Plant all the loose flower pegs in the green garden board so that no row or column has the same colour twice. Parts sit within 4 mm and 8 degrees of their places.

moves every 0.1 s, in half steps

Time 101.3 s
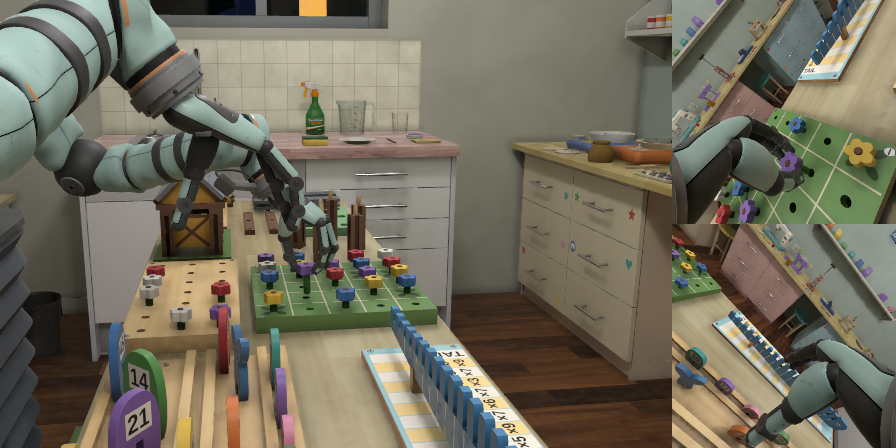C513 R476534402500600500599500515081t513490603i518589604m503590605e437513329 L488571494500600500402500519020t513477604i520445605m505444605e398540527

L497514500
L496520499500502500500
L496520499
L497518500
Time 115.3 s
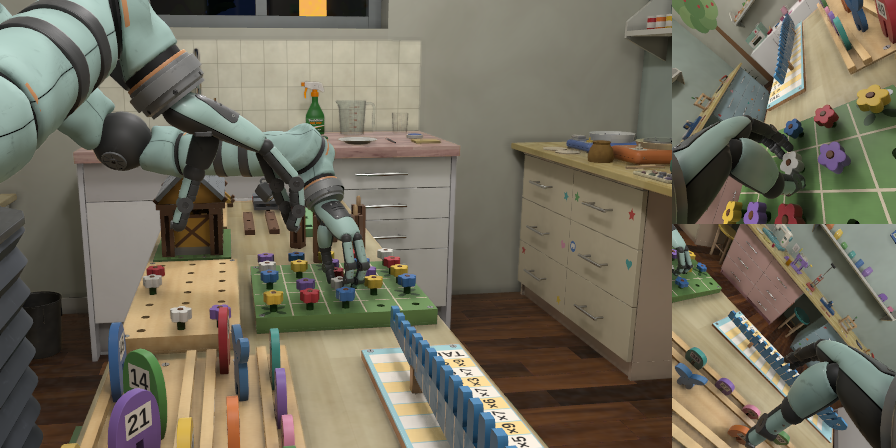C513 R476534402500600500599500515081t513490603i518589604m503590605e437513329 L500576496500600496435503576032t512482605i520438606m506438605e415529525

L480464501
L460460501
L430474502
L406490502502502501500
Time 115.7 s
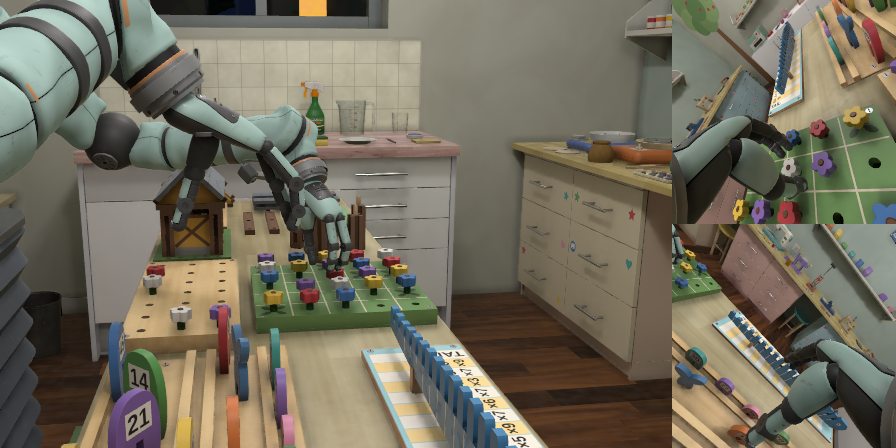C513 R476534402500600500599500515081t513490603i518589604m503590605e437513329 L492570496501600496435503576035t513484605i520437606m506437605e407531532

L393496503
L388498503502502501500e409518536
L388498503e407514532
L388498503e407504532
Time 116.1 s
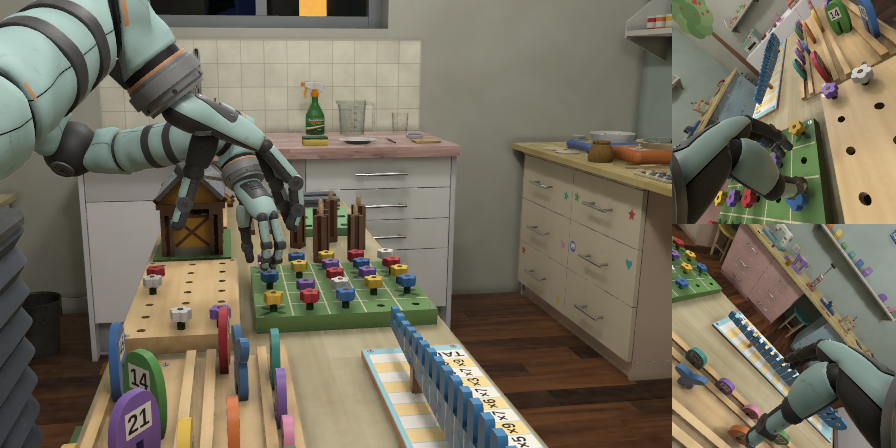C513 R476534402500600500599500515081t513490603i518589604m503590605e437513329 L468569497501600498436502577035t513485605i520437606m506437605e386534541

L388500503500502503500e406498530
L390500504502504501500e407492525
L391498502e406488520
L396502503502502501500e406484512
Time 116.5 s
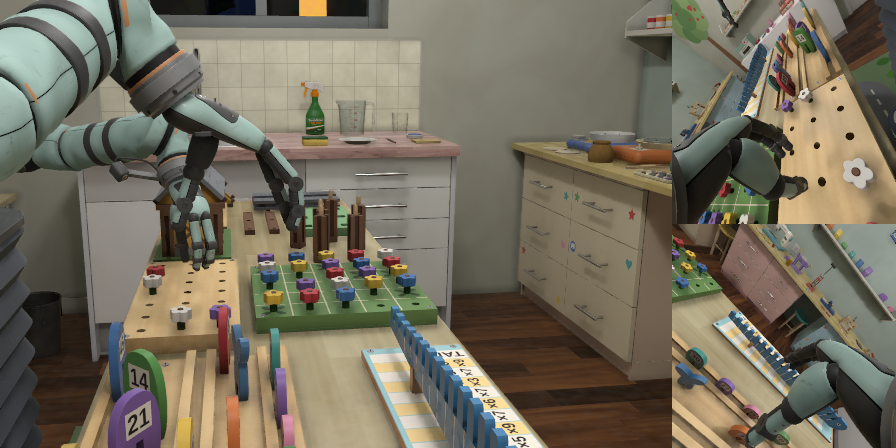C513 R476534402500600500599500515081t513490603i518589604m503590605e437513329 L444569498501600499437501578035t513485605i520437606m506437605e364533547

L418516502e424490501
L446530501e446500489
L473530501e472508488
L493522500e492508490
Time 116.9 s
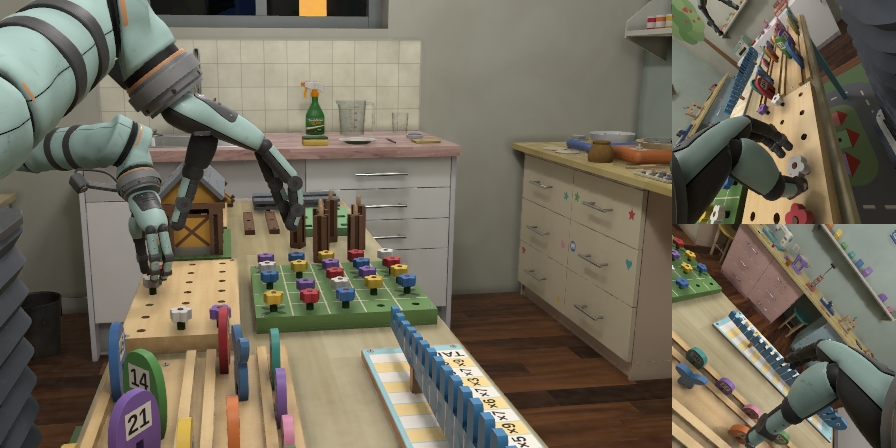C513 R476534402500600500599500515081t513490603i518589604m503590605e437513329 L431575498501600500438501578035t513485605i520437606m506437605e351532546

L498512499e501504496
Le501502498
hold
hold
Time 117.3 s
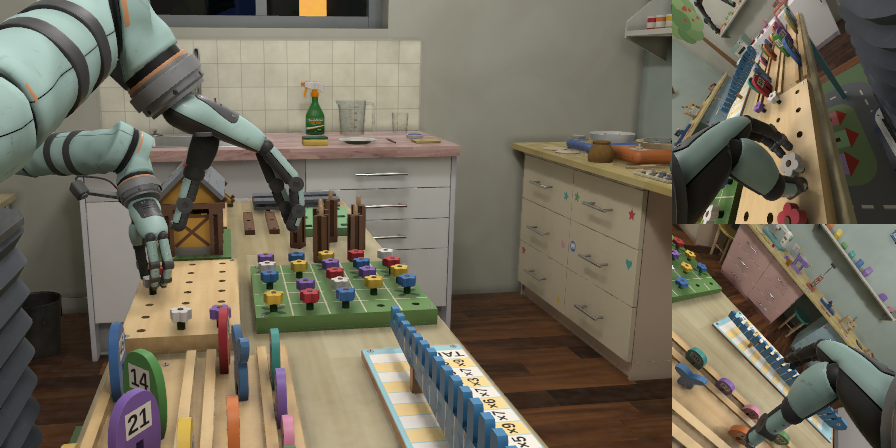C513 R476534402500600500599500515081t513490603i518589604m503590605e437513329 L431577498500600500438500578035t513485605i520437606m506437605e351533545

L500498500t500496500i500504500m500503500
L500500500t500490500i500509500m500509500
Lt500488500i500512500m500512500
Lt500495499i499503499m500502499
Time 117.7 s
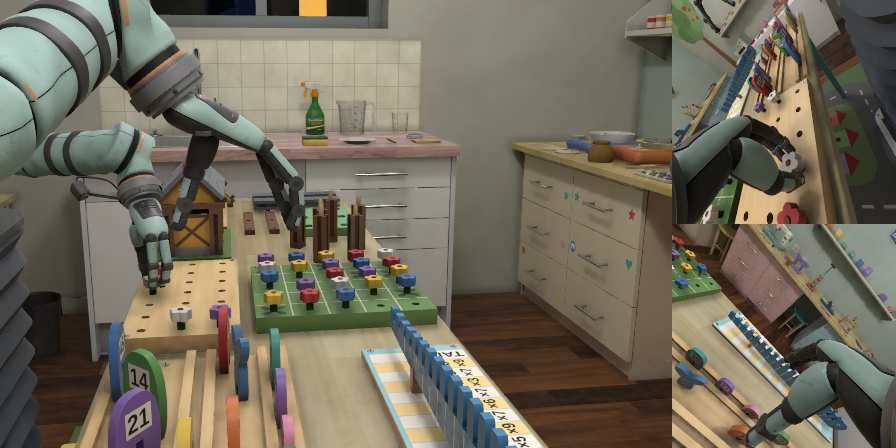C513 R476534402500600500599500515081t513490603i518589604m503590605e437513329 L431577498500600500438500578021t513478605i521444606m506444606e351533545

Lt501492498i499503499m500502499
L497496500t501488496i499504498m500503498
L497488500t501489497
L498478499i499506498m499506498
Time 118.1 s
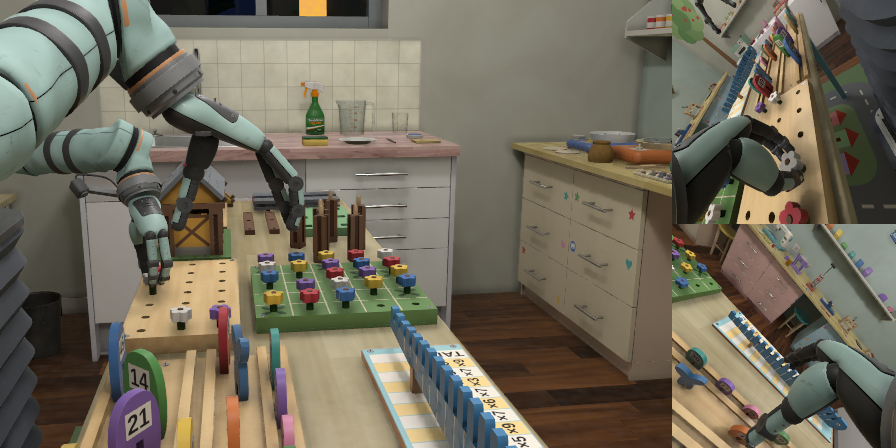C513 R476534402500600500599500515081t513490603i518589604m503590605e437513329 L431575498500600500438500578021t513476604i520443605m506443605e351533546

L500460497
L504446501
L528442505e544480524
L558446508500502500500e571486518
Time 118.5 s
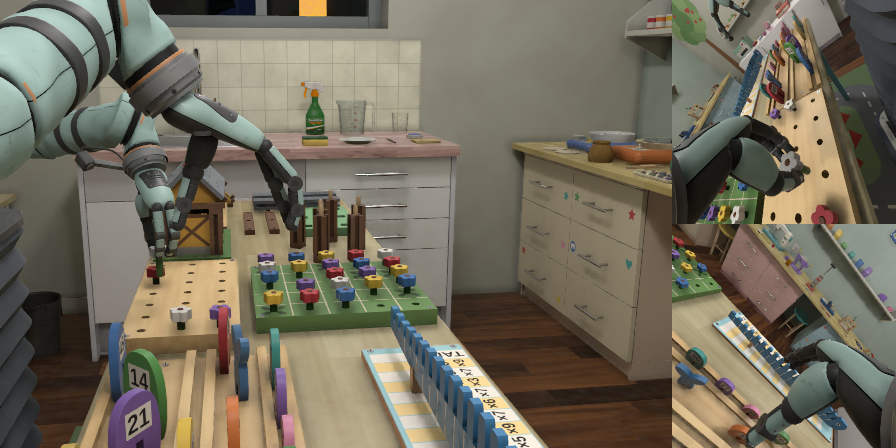C513 R476534402500600500599500515081t513490603i518589604m503590605e437513329 L434566499500600500438500578020t513477604i520444605m505444605e356529550

L581468510e586496506
L594488512e591504495
L597496514e590506487
L599496515e589504481
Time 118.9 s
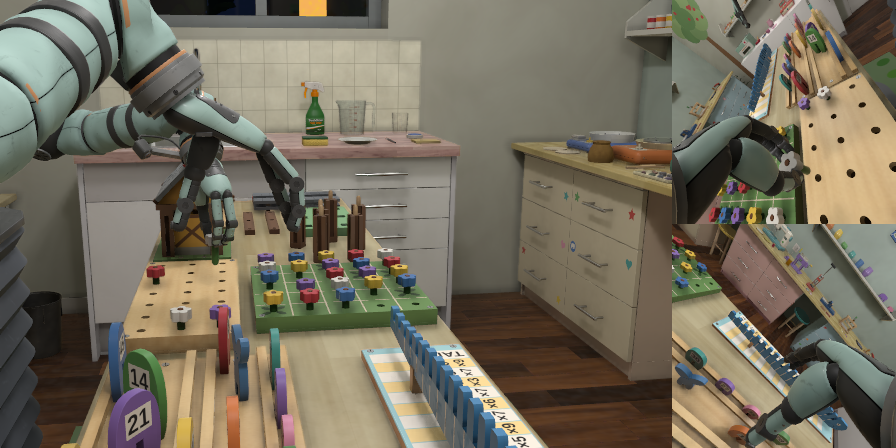C513 R476534402500600500599500515081t513490603i518589604m503590605e437513329 L457562502500600500438500579020t513477604i520444605m505444605e375528550

L598496513e588500476
L597498511501500498500e587498470
L596500513e583496465
L587508512
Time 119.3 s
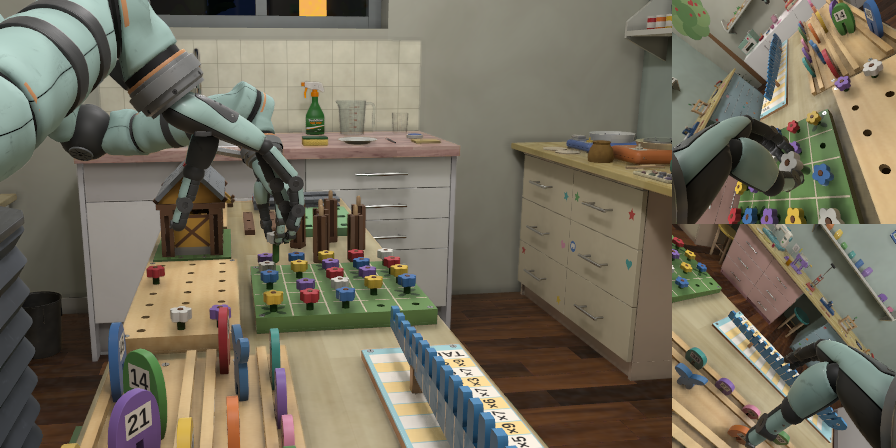C513 R476534402500600500599500515081t513490603i518589604m503590605e437513329 L476562505499600500439500579020t513477604i520444605m505444605e395528544

L562524509501500498500
L535538505t500490498m500504499
L513534502501500498500
L503522500
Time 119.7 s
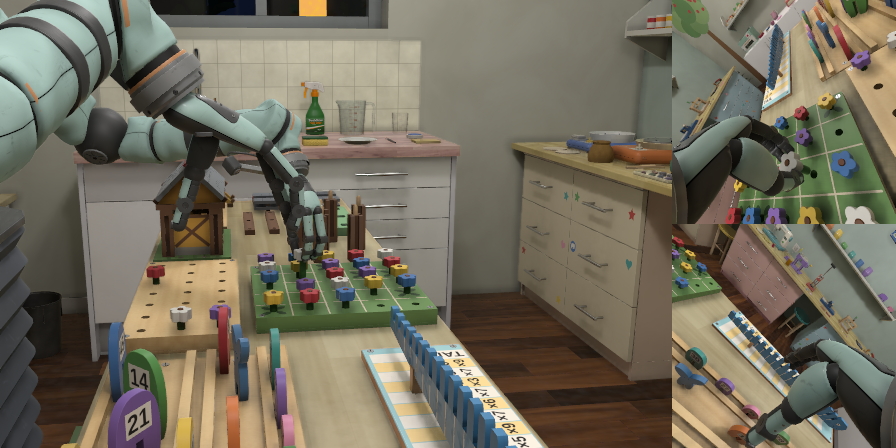C513 R476534402500600500599500515081t513490603i518589604m503590605e437513329 L486570506499600500439500579020t512477604i520444605m505443605e402529538

L498510499
L497502500
hold
hold
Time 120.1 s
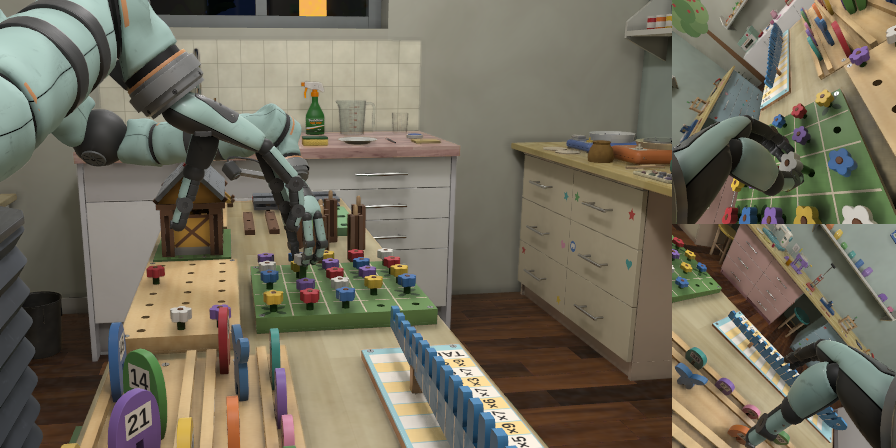C513 R476534402500600500599500515081t513490603i518589604m503590605e437513329 L486571506500600500439500579020t512477604i520444605m505443605e402529538

L497500500
L497506500
L497514500
L497520500
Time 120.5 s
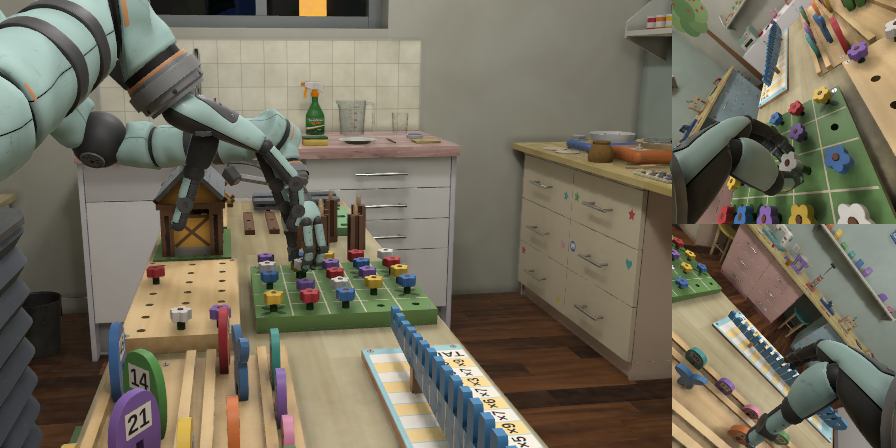C513 R476534402500600500599500515081t513490603i518589604m503590605e437513329 L486573506500600500439500579020t512477604i520444605m505443605e402530537

L497522500500502500500
L498518499
L498508499
hold
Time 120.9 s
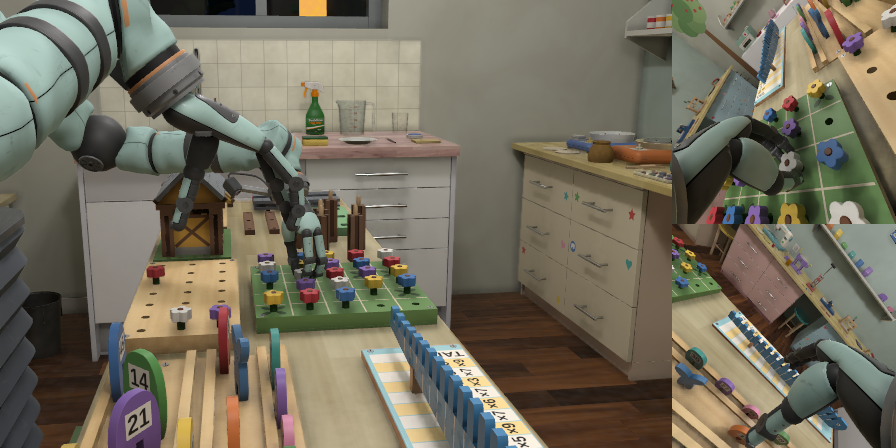C513 R476534402500600500599500515081t513490603i518589604m503590605e437513329 L486577506500600500439500580020t512477604i520444605m505443605e402531536

hold
L497498500t500495499i500503500m500502499
Lt501500500i500501500m500501500
Lt500501500i500499500m500499500
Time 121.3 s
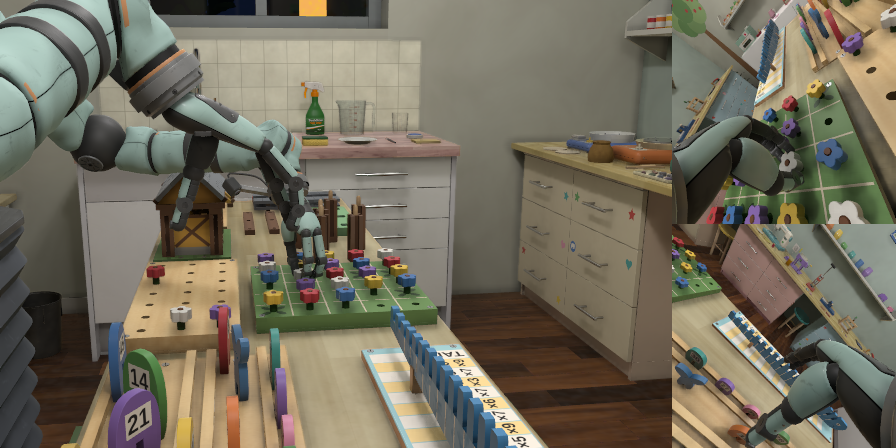C513 R476534402500600500599500515081t513490603i518589604m503590605e437513329 L486577506500600500439500580022t513478605i520443605m505443605e402531536

Lt500502500i500498500m500498500
Lt500502500i500497500m500497500
L498494499t500503500i500497500m500497500
L498484499t500506500i500495500m500495500
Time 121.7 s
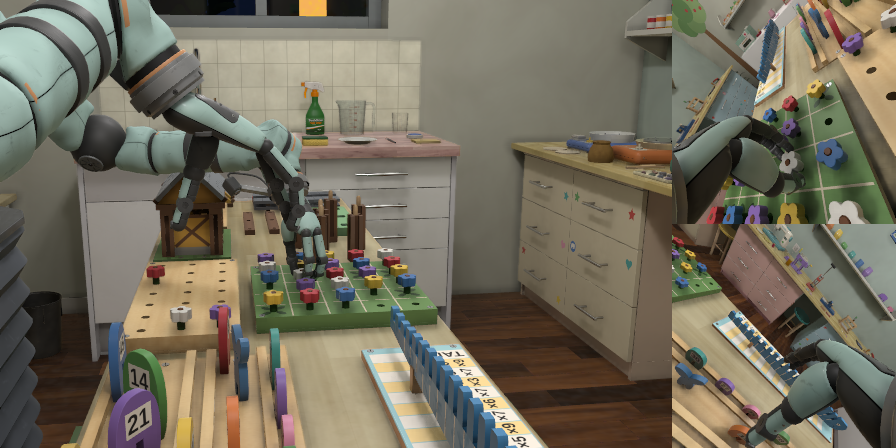C513 R476534402500600500599500515081t513490603i518589604m503590605e437513329 L486577506500600500439500580028t512480605i520440605m505440605e402531536

L496474499
L482466502
L462462503
L431472505
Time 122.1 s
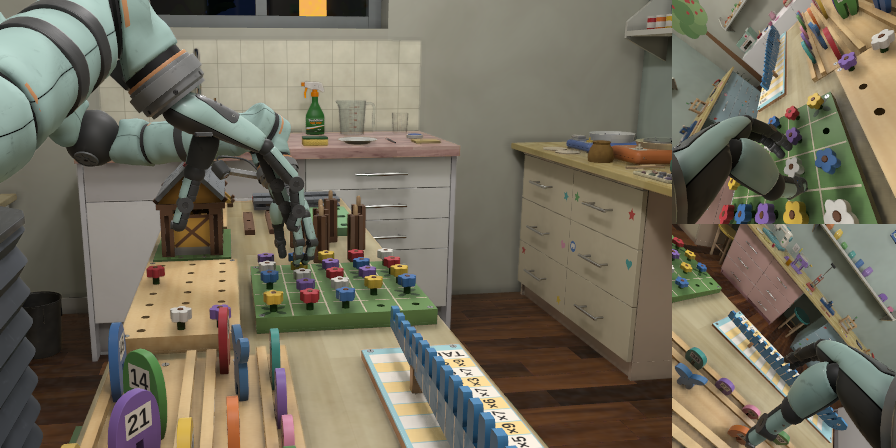C513 R476534402500600500599500515081t513490603i518589604m503590605e437513329 L480570507500600500439500580036t512485605i520437605m505436605e398530540

L405488507500502500500e419508536
L392496508m501500500e407508532
L389500508499502502500e403500530
L389500508499502502500e403492527
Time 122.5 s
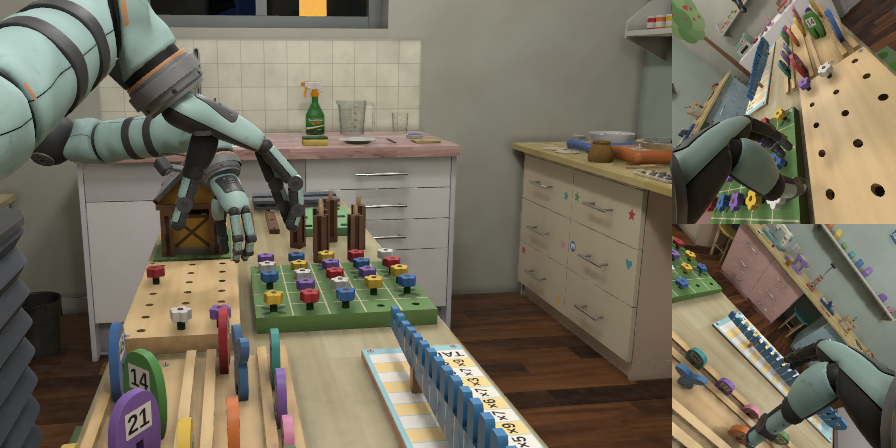C513 R476534402500600500599500515081t513490603i518589604m503590605e437513329 L456569509500600501440500580036t512485605i520437605m506436605e378530548

L391498507499504502500e401486523
L392498508e401480516
L398502507e402478507
L419516504e422490497
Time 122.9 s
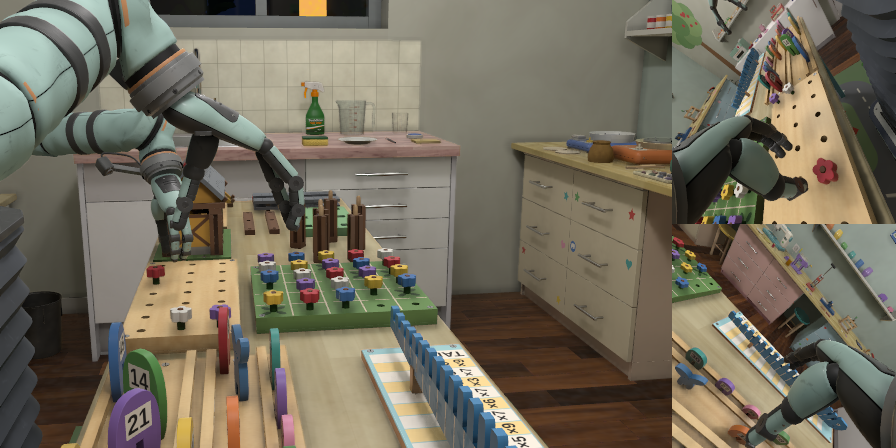C513 R476534402500600500599500515081t513490603i518589604m503590605e437513329 L436570510500600500441500581036t512485605i520437605m506436605e355527551

L446530504500502500500
L474530502
L493522500
L498512499
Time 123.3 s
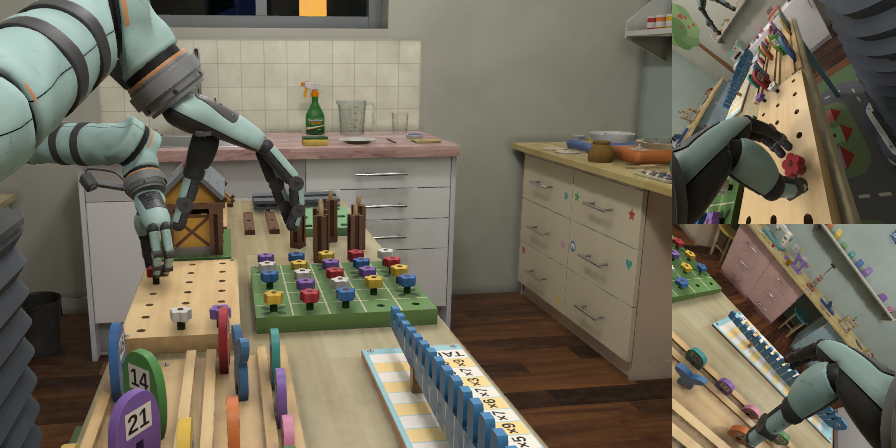C513 R476534402500600500599500515081t513490603i518589604m503590605e437513329 L429576511500600500442500582036t512485605i520437605m506436605e347528549

hold
hold
hold
L498498499t500494500i500506500m500506500
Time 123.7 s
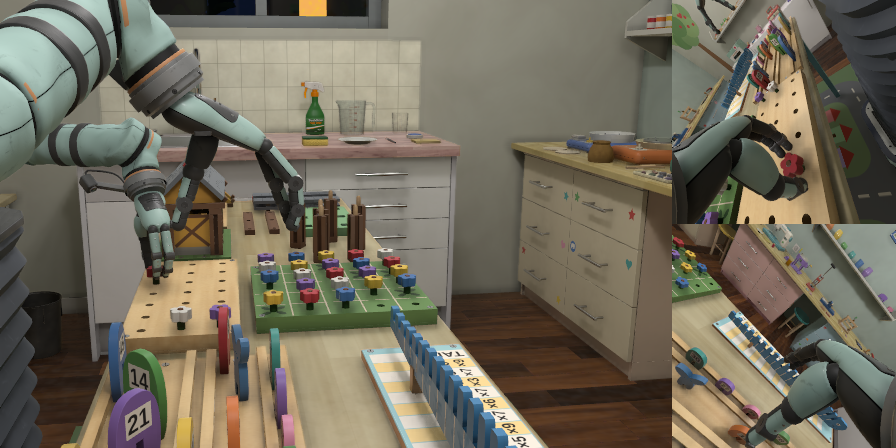C513 R476534402500600500599500515081t513490603i518589604m503590605e437513329 L429577511500600500442500582036t512485605i520437605m506436605e347528549

L500500500t500488500i500511500m500511500
Lt500488500i500512500m500512500
Lt501496499i500502499m500502499
Lt501493498i499502499m499502499
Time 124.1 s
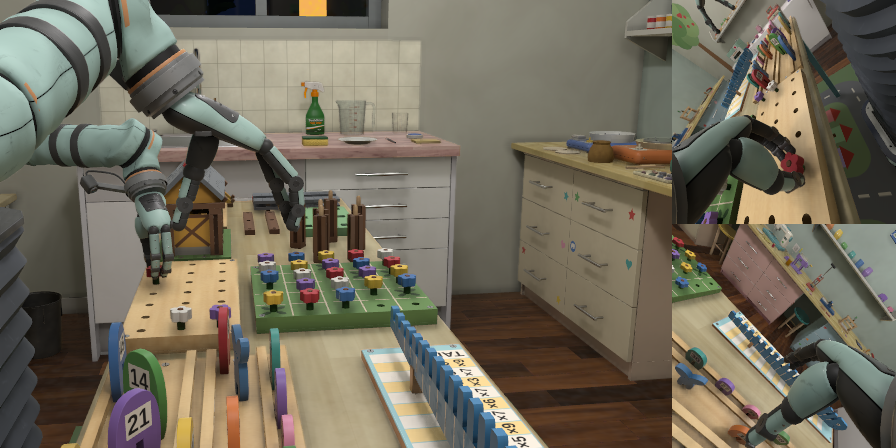C513 R476534402500600500599500515081t513490603i518589604m503590605e437513329 L429577511500600500442500582022t512479605i520444605m506444606e348528549

L497494500t501488496i499503498m499503497
L497486500t501489497
L498476499i499506498m500505498
L500456497500498500500i499506499
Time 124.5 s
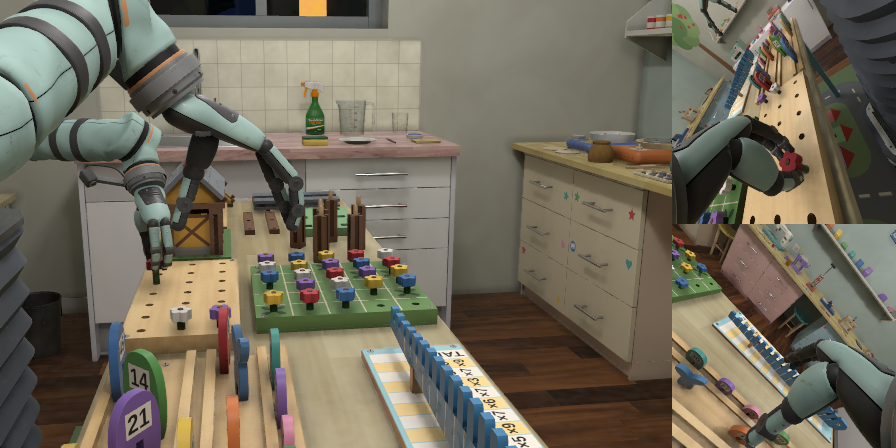C513 R476534402500600500599500515081t513490603i518589604m503590605e437513329 L429573511500600500442500581020t513476604i520444605m505444605e348527550

L506440495500496500500
L535442485500488500500e541492514
L565454473499478502500e571512503
L587472463500474500500e587528490
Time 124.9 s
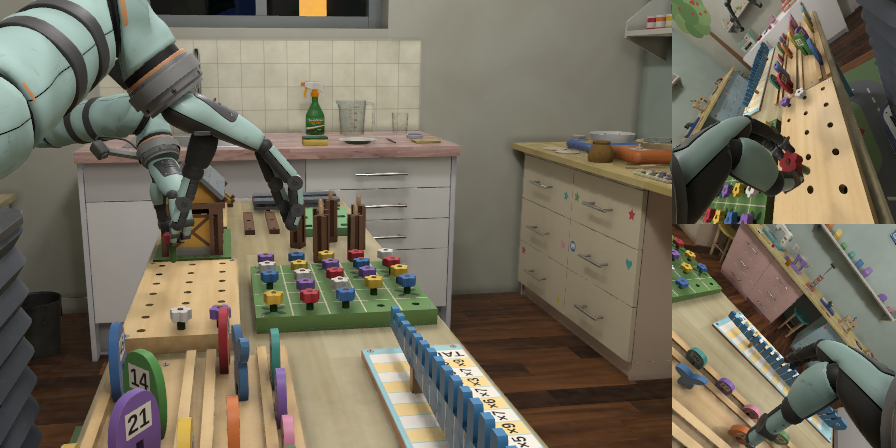C513 R476533402500600500599500515081t513490603i518589604m503590605e437513329 L439562507499600500433499574020t513477604i520444605m505444605e357525553

L596488460498472499500e593538475
L597496458498470499500e596540464
L597498458501468498500e594536456
L597500458501470498500e592530449
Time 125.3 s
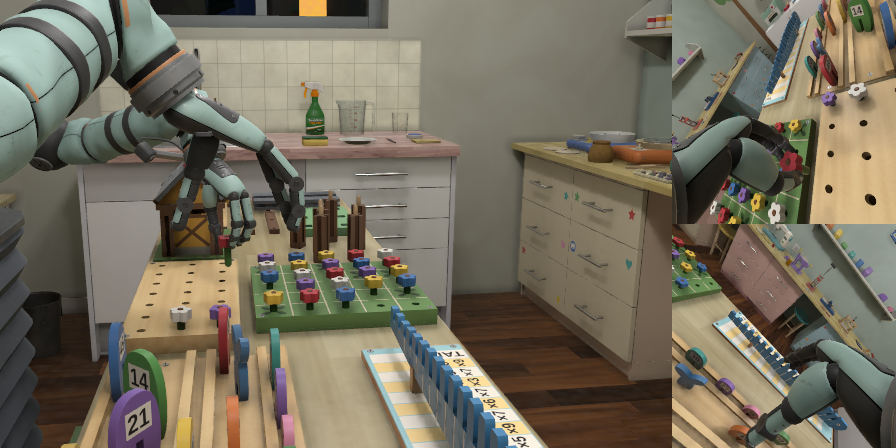C513 R476534402500600500599500515081t513490603i518589604m503590605e437513329 L462562498499600500418499557020t513477604i520444605m505444605e378532546

L591504461500472497500e582526445
L568522469500478497500
L541538480501486498500
L518536491501492498500
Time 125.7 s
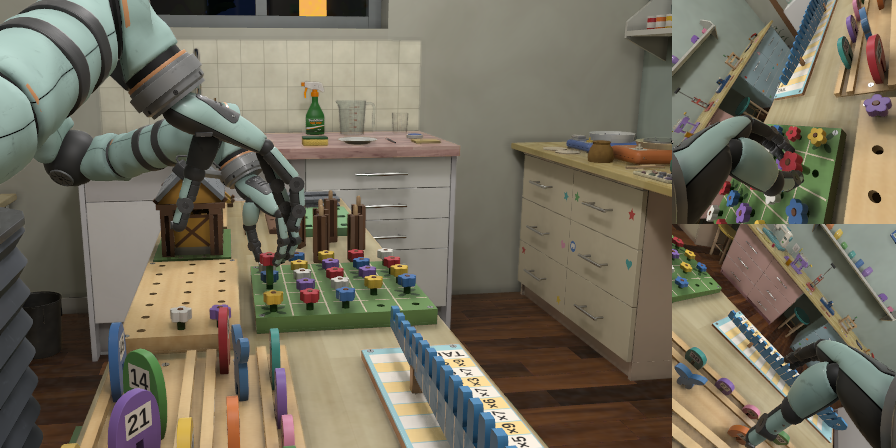C513 R476534402500600500599500515081t513490603i518589604m503590605e437513329 L475567492499600500411499545020t513477604i520444605m505444605e391537536

L502524497
L497512500t500490498
hold
hold
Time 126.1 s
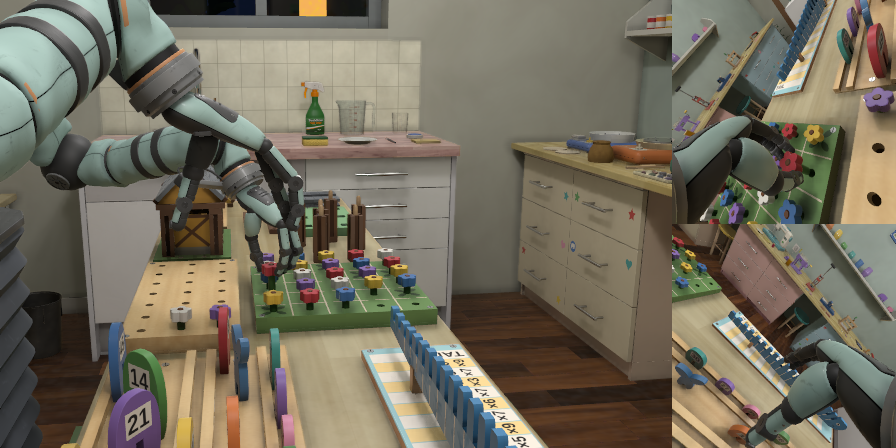C513 R476534402500600500599500515081t513490603i518589604m503590605e437513329 L475571492500600500410500544020t512477604i520444605m505444605e390539534

hold
L497502500
L496506499
L496514499
